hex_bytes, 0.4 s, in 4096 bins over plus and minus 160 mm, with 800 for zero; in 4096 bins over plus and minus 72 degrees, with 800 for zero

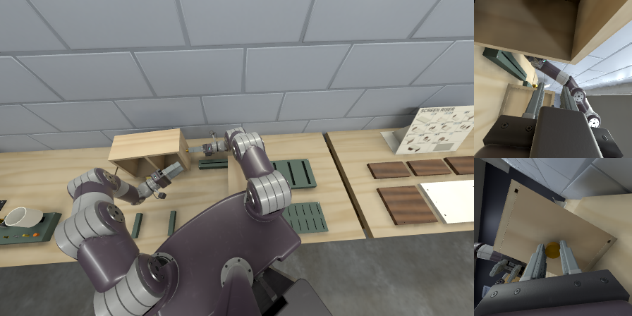R -267 783 502, -99 0 -14, -9 79 61, 29. L -289 708 353, 75 0 67, -1 -100 1, 34. Base. Head -34 60. Camera 1679, 0 87 50, 100 0 0

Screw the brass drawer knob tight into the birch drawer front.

7FE8158037FA7FDD1FBAD800800800800800800A34800800800800800
